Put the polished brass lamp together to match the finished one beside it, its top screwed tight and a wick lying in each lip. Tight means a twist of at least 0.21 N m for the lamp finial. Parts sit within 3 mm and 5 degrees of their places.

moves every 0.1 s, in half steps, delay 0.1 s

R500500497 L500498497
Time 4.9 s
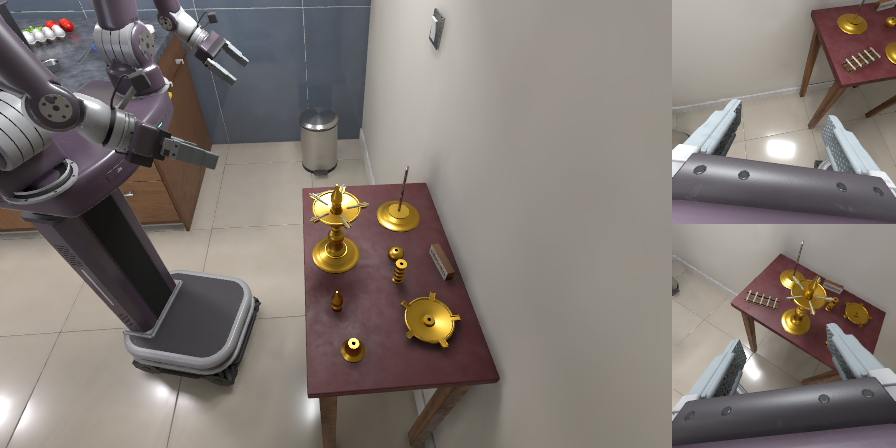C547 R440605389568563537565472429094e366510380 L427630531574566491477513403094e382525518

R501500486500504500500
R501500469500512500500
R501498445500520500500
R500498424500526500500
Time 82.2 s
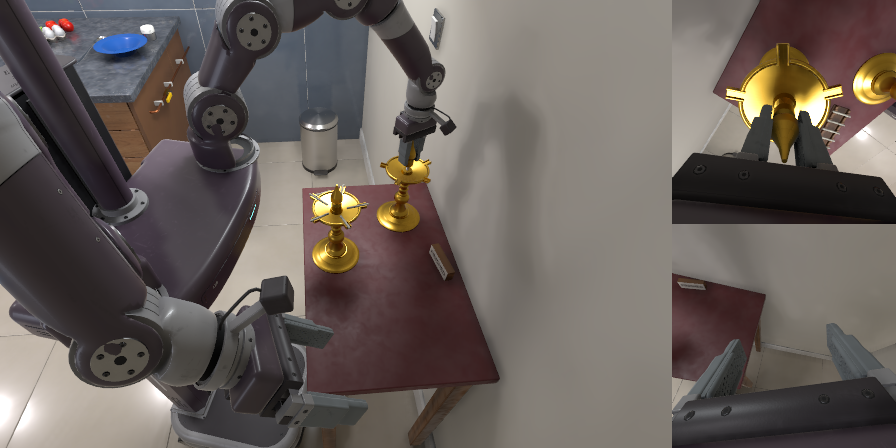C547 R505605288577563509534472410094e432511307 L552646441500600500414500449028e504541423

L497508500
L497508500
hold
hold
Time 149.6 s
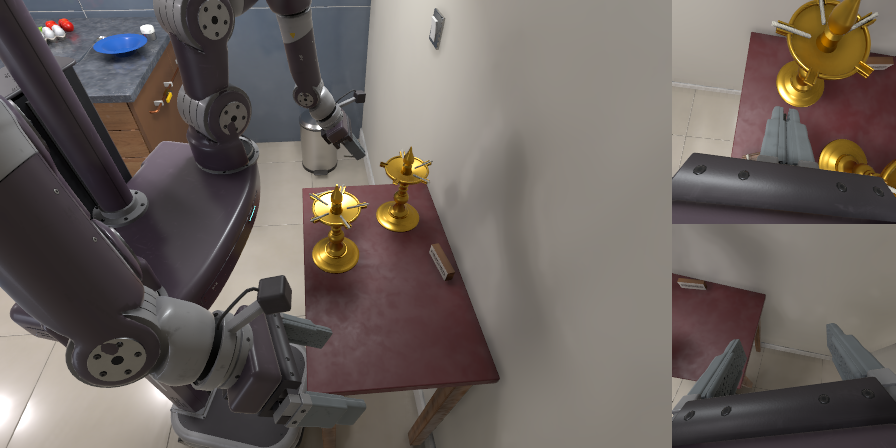C547 R504605288577563509533472410094e433511307 L522648450556583501502501400005e475536433

L588482471500532511500
L585510471501528510500
L566522477501520507500
L545520484501512504500
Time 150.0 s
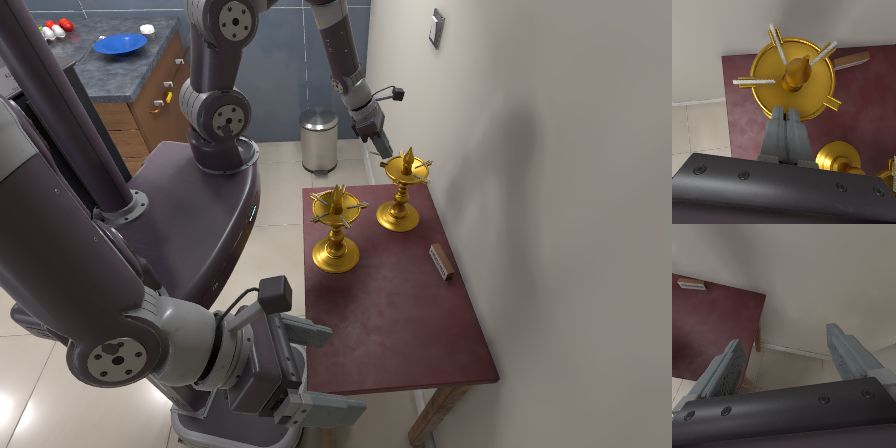C547 R505605288577563509534472410094e433511307 L540646445547588490480500402005e487532432

L519510491501506501500
L504502496
hold
hold
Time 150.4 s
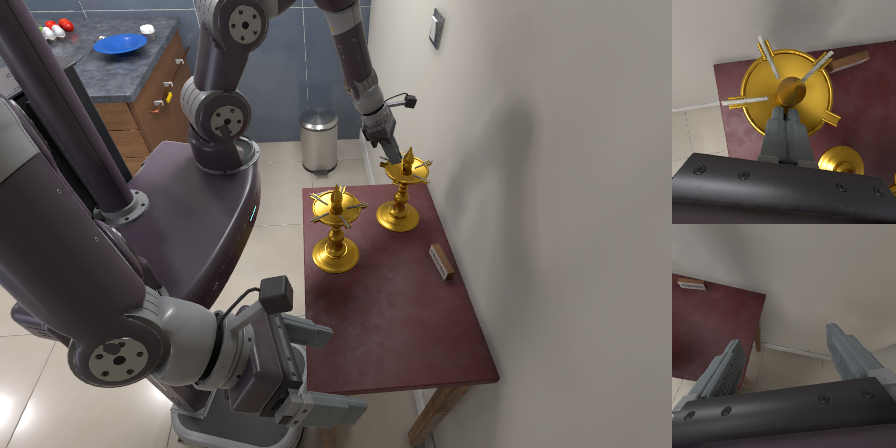C547 R505605288577563509534472410094e433511307 L544648443546588489476500403005e492535432

L497508500
L496518498
L497520497
L499514499
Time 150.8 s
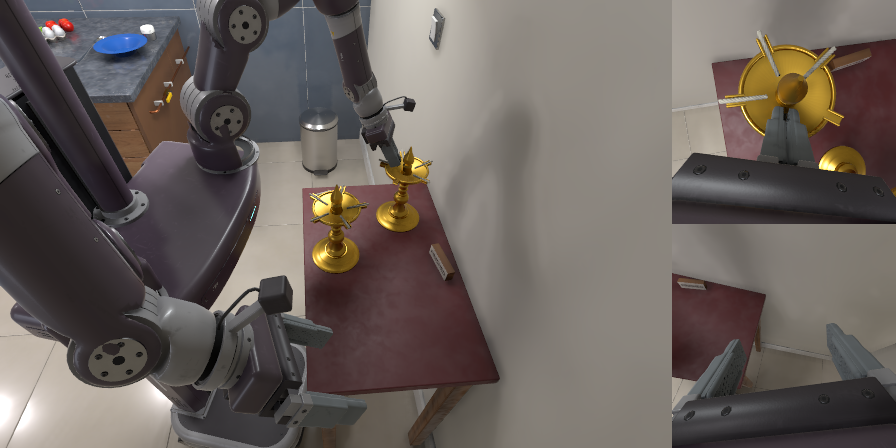C547 R505605288577563509534472410094e433511307 L544651443546588489476500403005e493536433

L499508499
hold
hold
hold
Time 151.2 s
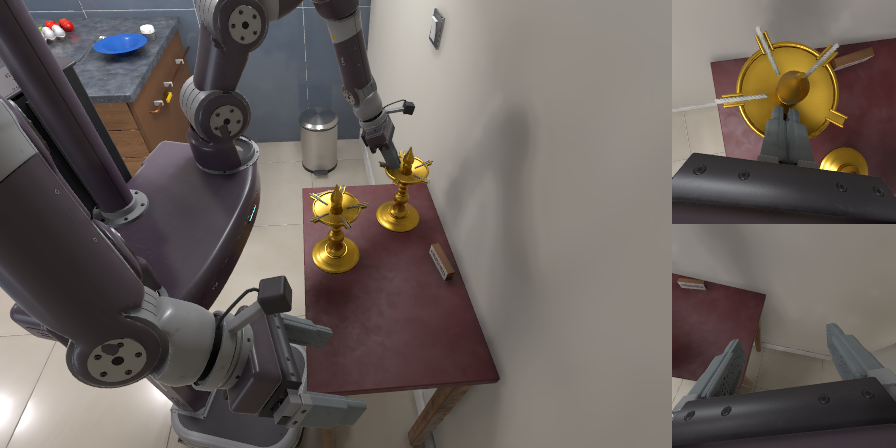C547 R505605288577563509534472410094e433511307 L544652443546588489476501403005e493538433

L497500500499500501510
L497500500499500501506
hold
hold
L497500497
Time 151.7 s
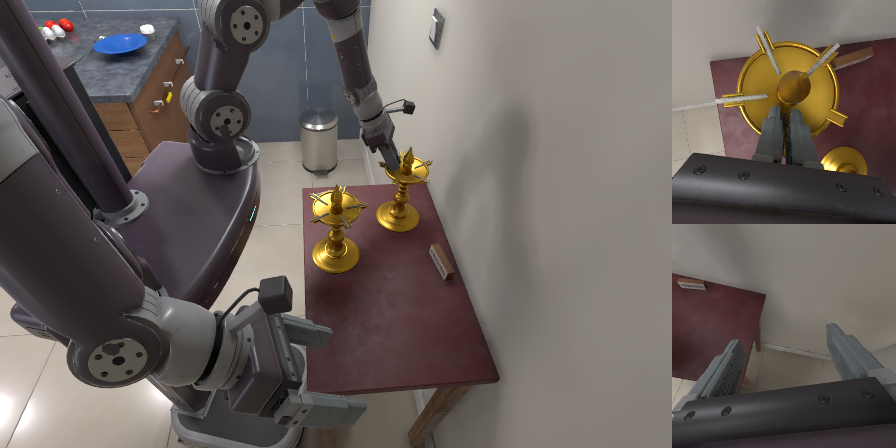C547 R505605288577563509534472410094e433511307 L544652443546588488476500403011e494538433

hold
hold
L496478498
L490454501500500500500
L467446514500496497500
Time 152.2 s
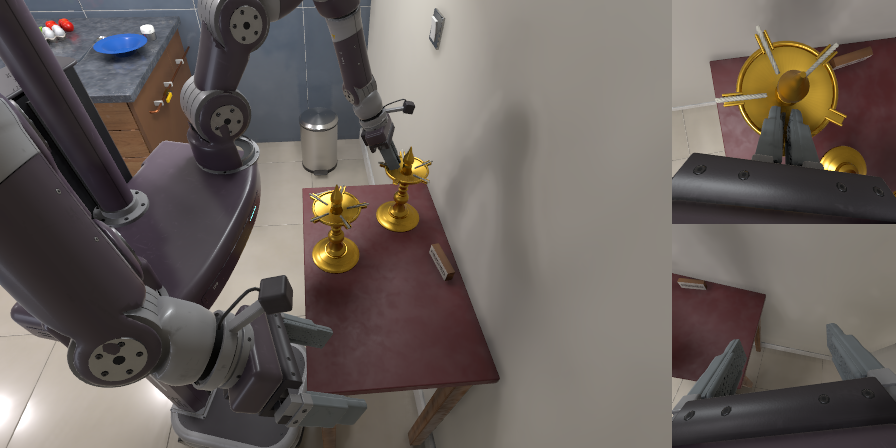C547 R505605288577563509534472410094e433511307 L544651443545588488476500403011e493536433

L441454527499490493511
L422480539498482489500
L413510547498476489500e446506530
L417542546499474490500
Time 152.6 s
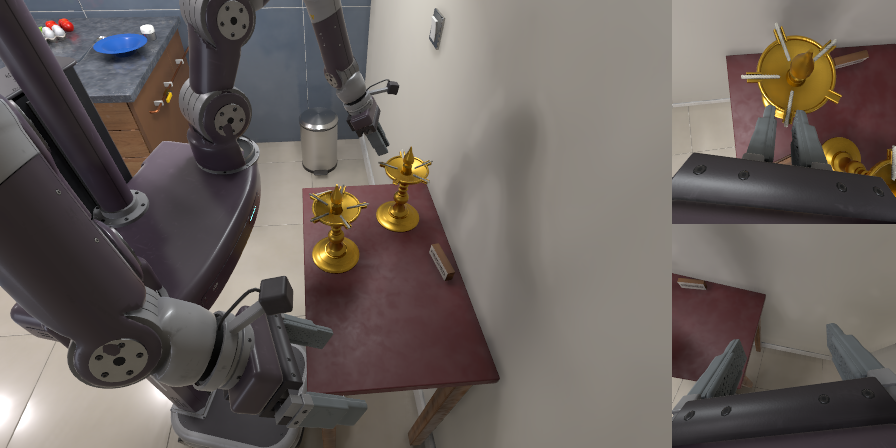C547 R505605288577563509534472410094e433511307 L533642448551586491483500401022e482530433

L425566539500472492500
L431578534502470490500
L432580530502470490500
L432584527502470493500
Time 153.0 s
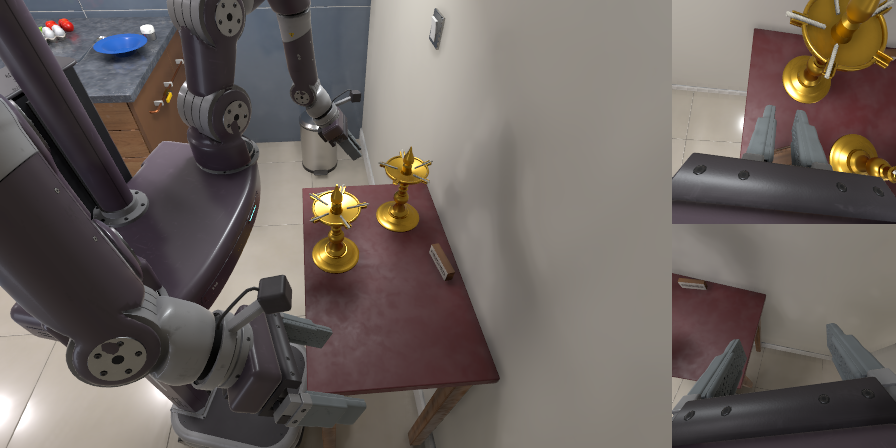C547 R505605288577563509534472410094e432511307 L517655457558581501503499400022e474540442

L435586524503468494500
L441588522503468494500
L447588516504468496500
L458570511504474499500
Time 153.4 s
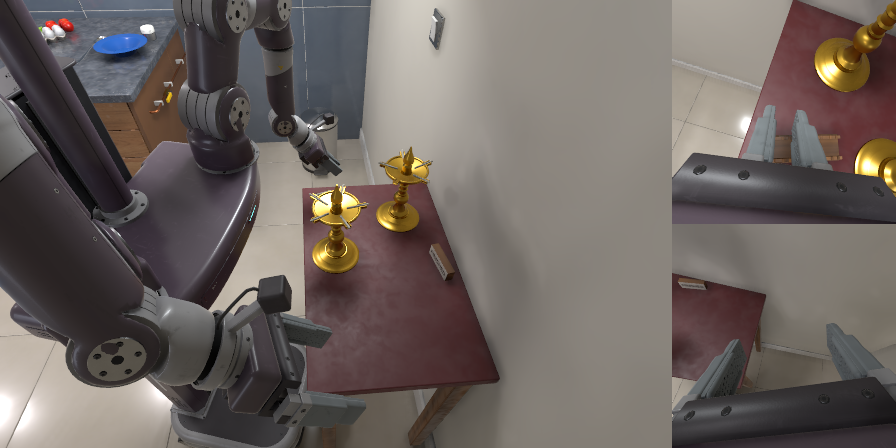C547 R504605288577563509534472410094e433511307 L503673462561578515525499403022e468559451

Re501500499 L473548506503482500500e486552497
Re503500497 L487524501503490500500e491526490
hold
hold
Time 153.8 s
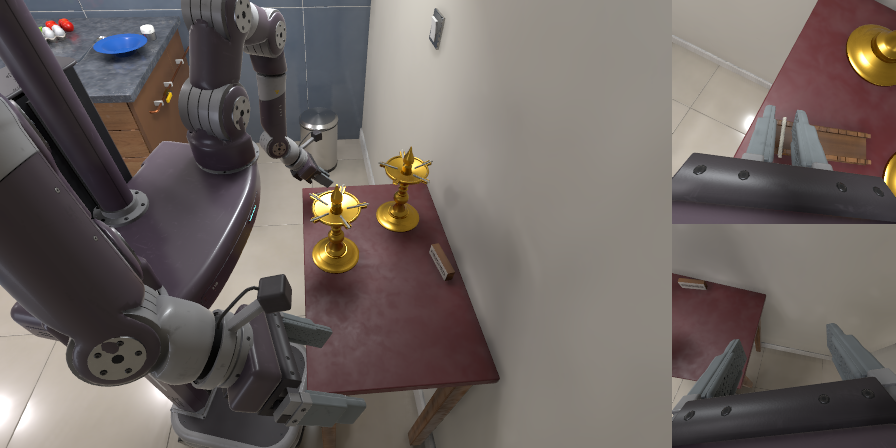C547 R504605288577563509534472410094e433510307 L498685463560576524538500407022e464571453

hold
L501514499500500500491
L504528496
L505530493
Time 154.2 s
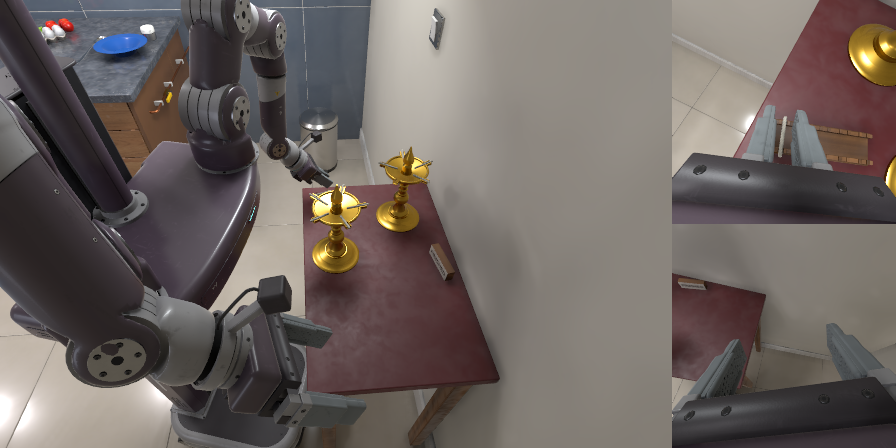C547 R504605288577563509534472410094e433510307 L498686463559576525538500408015e464572452

L503522494
L502518496
L500516497
L499508499
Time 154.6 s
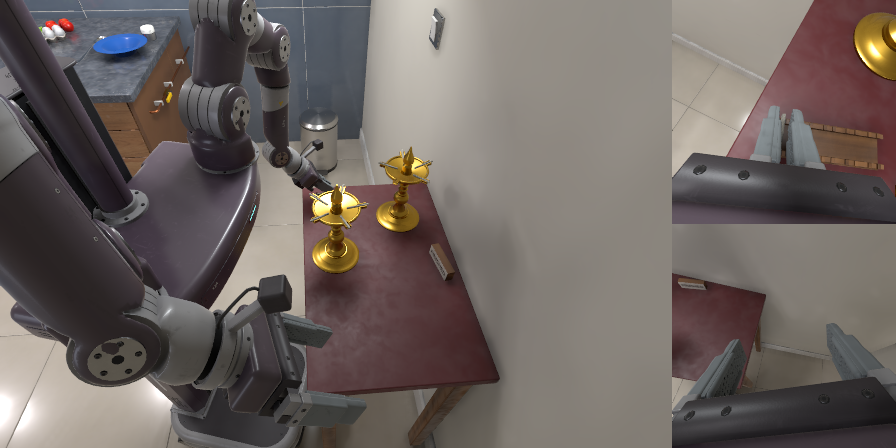C547 R505605288577563509534472410094e433510307 L498691462560576525538500408013e466578453

hold
hold
L499498499499500501487
hold
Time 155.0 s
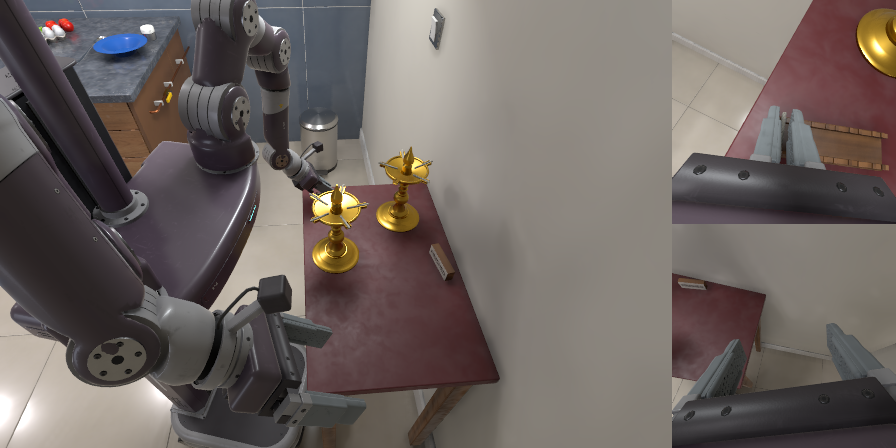C547 R504605288577563509534472410094e433510307 L498693462559577525538500408012e466580453

hold
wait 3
L501476499
L503452497
L509432486494500503500
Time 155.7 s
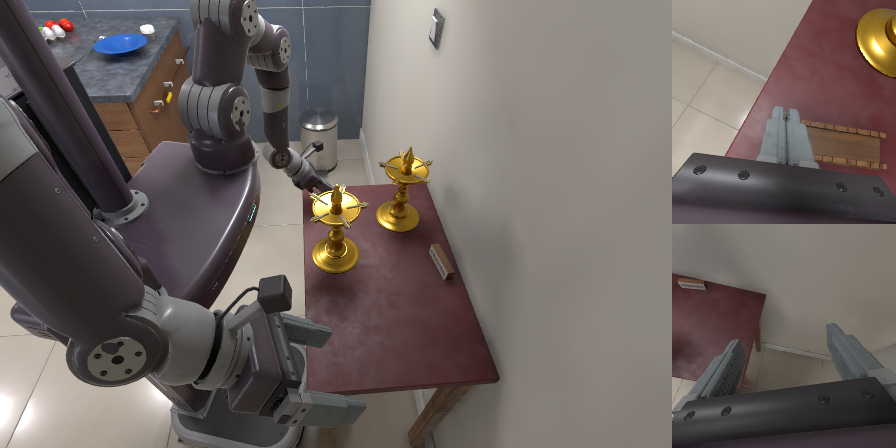C547 R505605288577563509534472410094e433510307 L498691462559577524538500408005e466577453

L518418475486500505500
L528410466480500508500
L534410460476502509500
L534410458476502509500
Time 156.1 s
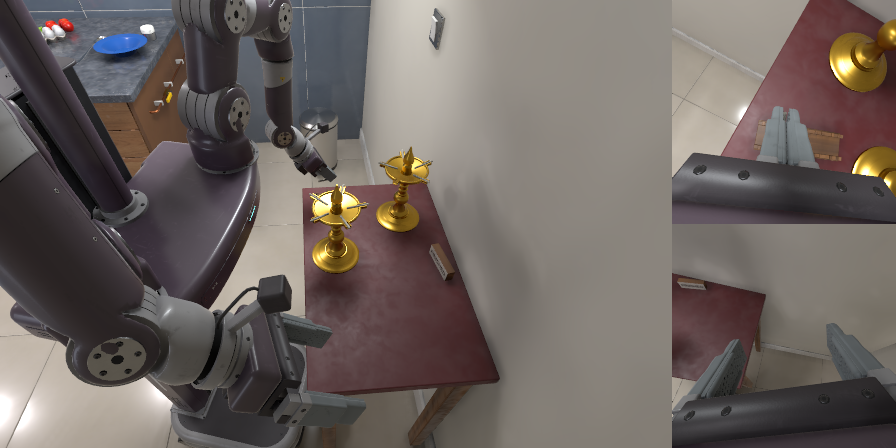C547 R504605288577563509533472410094e433510307 L502674458556581518539494408005e469558447

L535410455474502510500
L537412455477498510500
L540418455483492511500
L542434456491484511500
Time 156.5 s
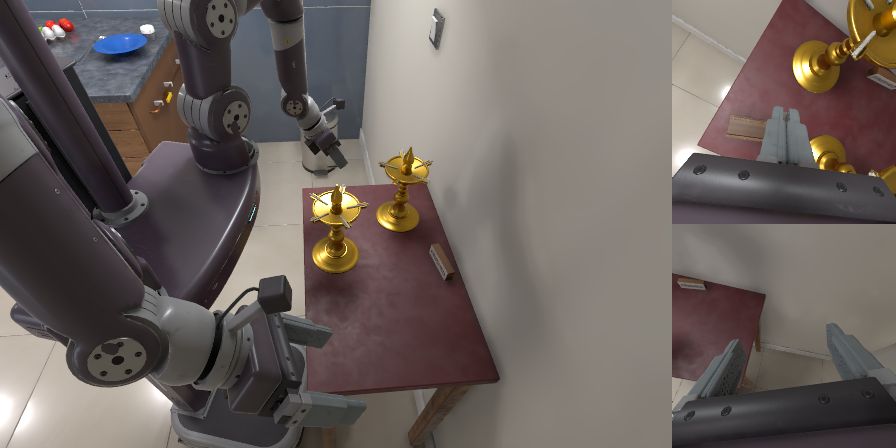C547 R505605288577563509533472410094e433510307 L509655450549587505541482411005e473536437

L540454461498476513500
L537468466504472513500
L534474469507472513500
L531482469505474512500
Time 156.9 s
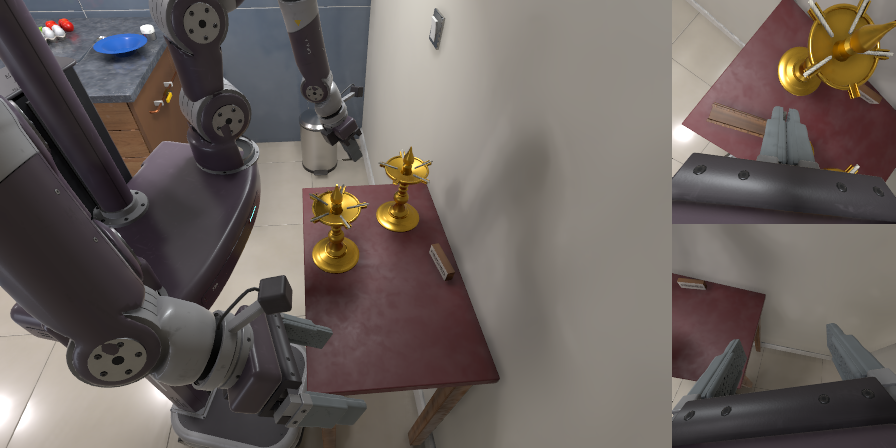C547 R505605288577563509533472410094e433510307 L518644442539591511557485419005e475526421

L528488469502476511500e486518456
Re504498496 L538494473505474509500e524510476
L557502480510470507500e550516481
L576512482513470502500
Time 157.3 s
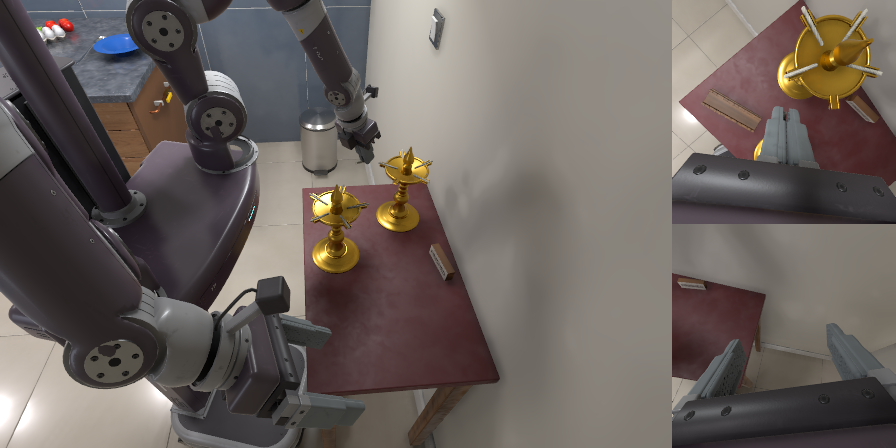C547 R504605288577563509533472410094e433510307 L525641436528593522572494431005e473529411

Re500500500 L586524487516476496500e563550480
L577526492513484493500
L555522495509492492500
L531512499506496492500
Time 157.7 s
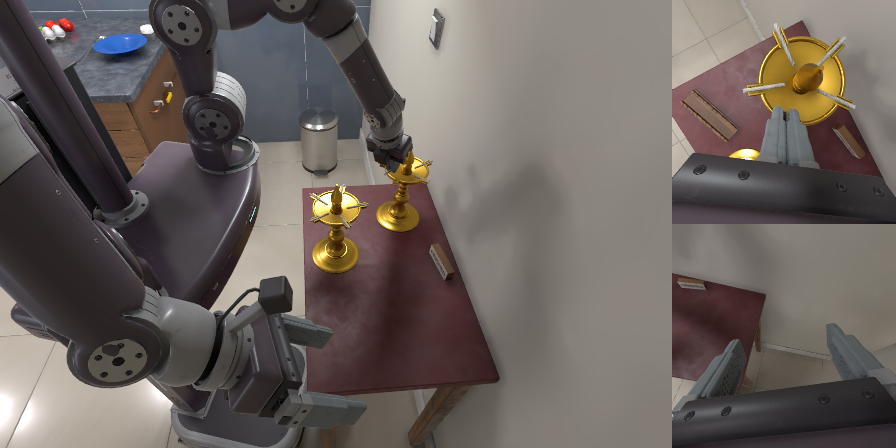C547 R505605288577563509534472410094e433510307 L542646434522590536584501445005e487539407

L511504500
hold
hold
hold
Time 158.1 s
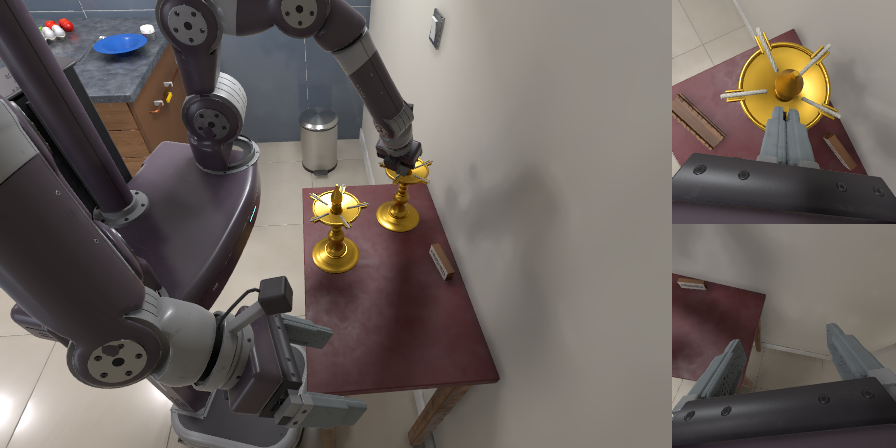C547 R505605288577563509534472410094e433510307 L546648433525588539585500447005e489542406

hold
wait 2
L496498501
hold
hold
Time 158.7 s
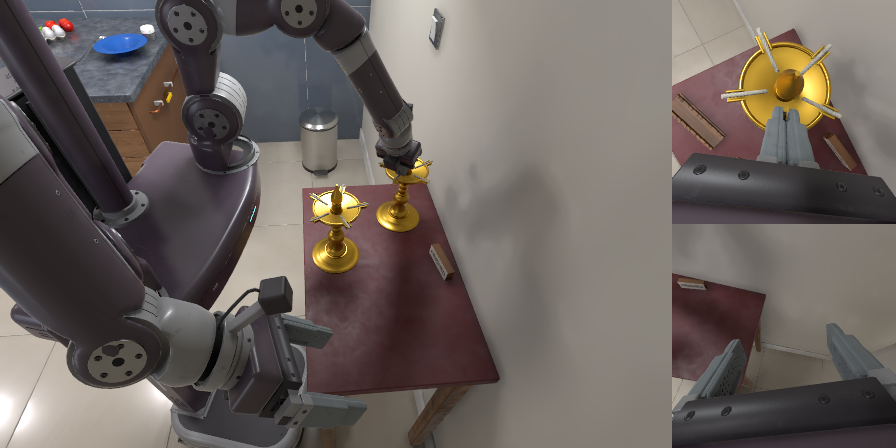C547 R505605288577563509534472410094e433510307 L546648433525589539585500447005e489542406

L500500500
hold
L500508503
L500518506
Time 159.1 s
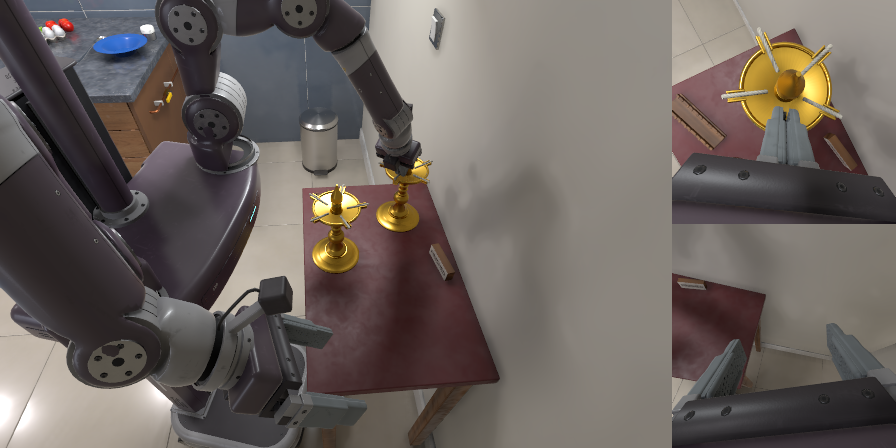C547 R505605288577563509534472410094e433510307 L546648434525589539585500447005e489542406

L500520506
L500514503
hold
L499500499500500500500
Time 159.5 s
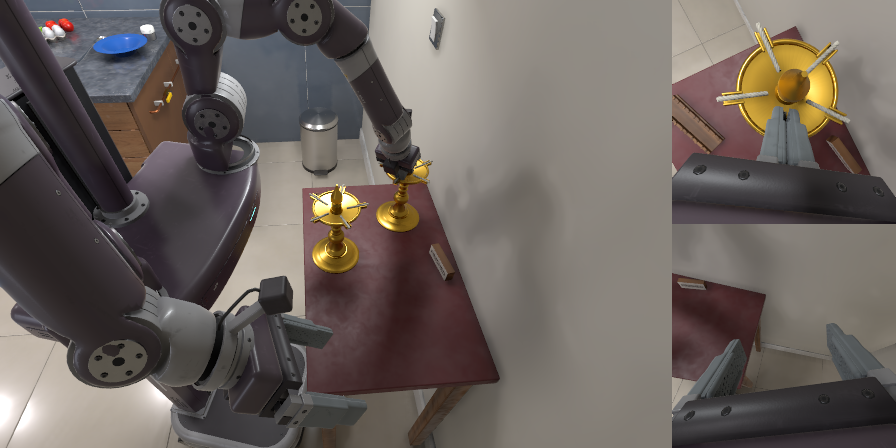C547 R505605288577563509534472410094e433510307 L547652435525589539585500447005e490545407

hold
hold
L499500499500500500510
L499500499500500500506
hold
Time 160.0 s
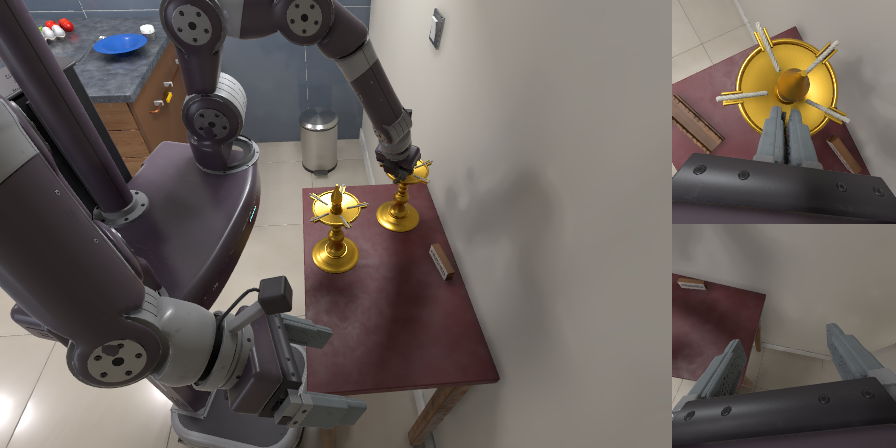C547 R505605288577563509534472410094e433510307 L547652434525589539585500447015e491545406

hold
hold
hold
hold
L499478499
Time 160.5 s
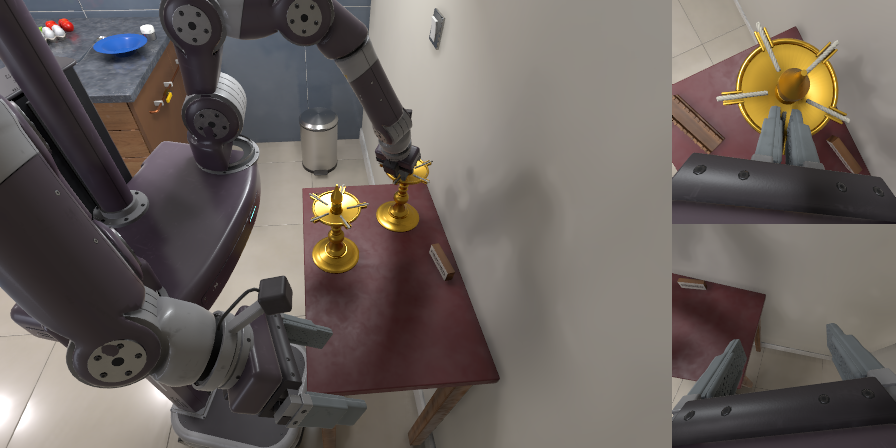C547 R505605288577563509534472410094e433510307 L547652434525588539585500447011e491545406

L495452494
L487430482
L480416472500500500540
L485404481500500500540
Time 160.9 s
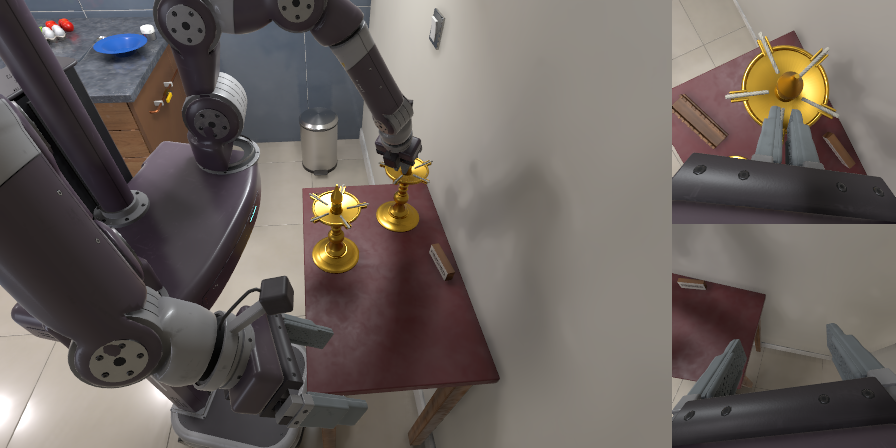C547 R505605288577563509534472410094e433510307 L546643433525588539585500447011e487539405

L496396496499500501540
Re499500501 L503394506499500501540e472434502
Re497500503 L504398510500500503539e474440502
L504420510
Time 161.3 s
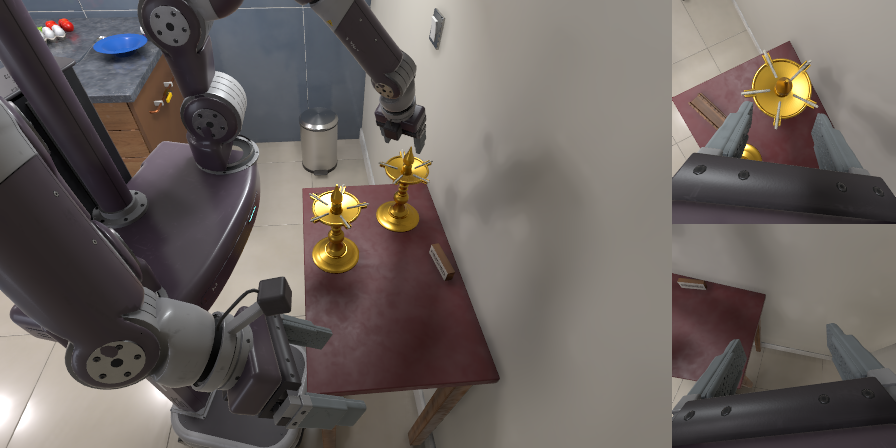C547 R505605288577563509533472410094e433510307 L544622430526588539584499446085e477525404

L503444506
L500470503
hold
hold
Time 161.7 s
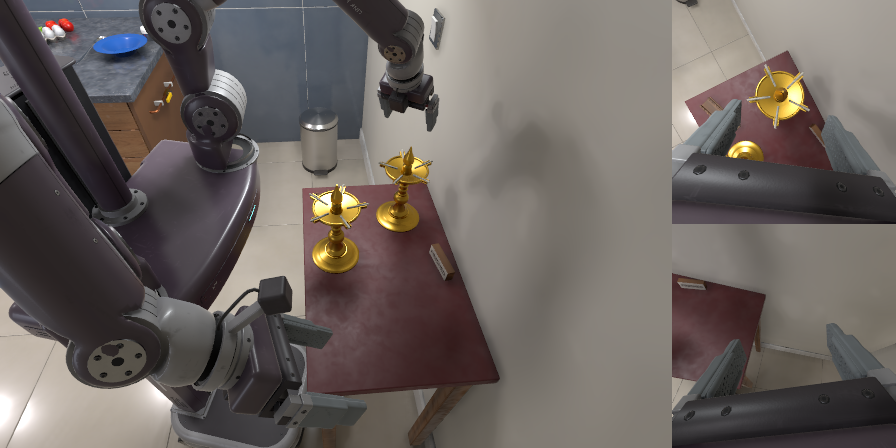C547 R505605288577563509534472410094e433510307 L545609432525589539584500446094e474519404

hold
L500498500
hold
hold
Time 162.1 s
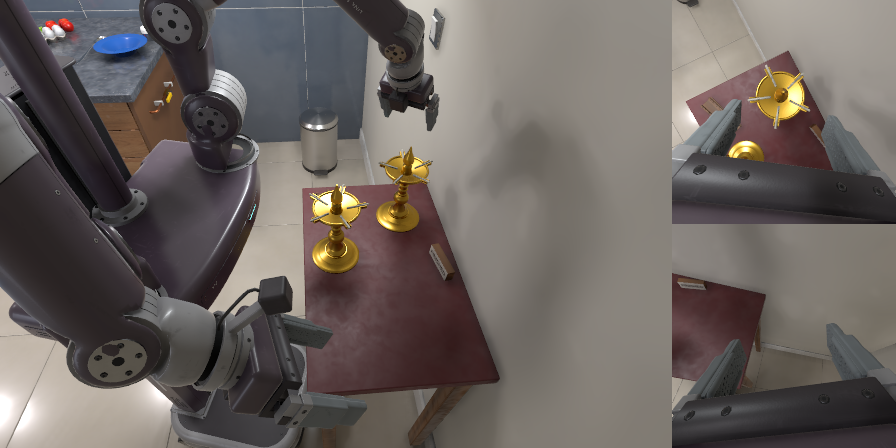C547 R505605288577563509534472410094e433510307 L545609432524589539584500446094e474519404

hold
hold
hold
hold
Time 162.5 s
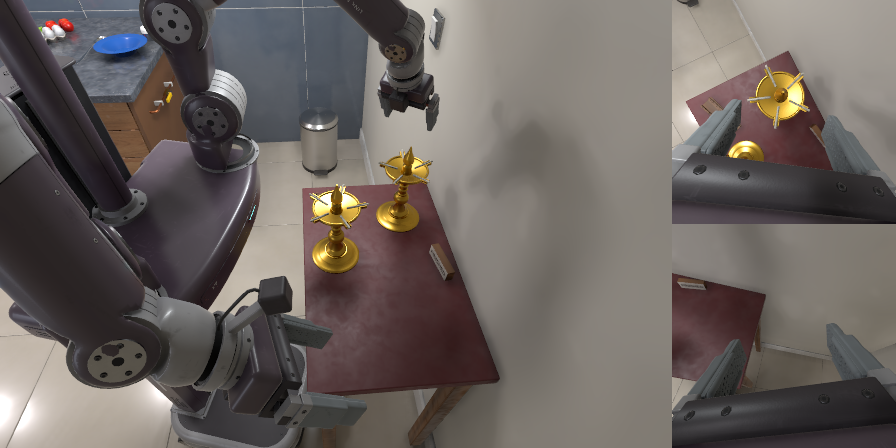C547 R505605288577563509534472410094e433510307 L545609432524589539584500446094e474519404

done
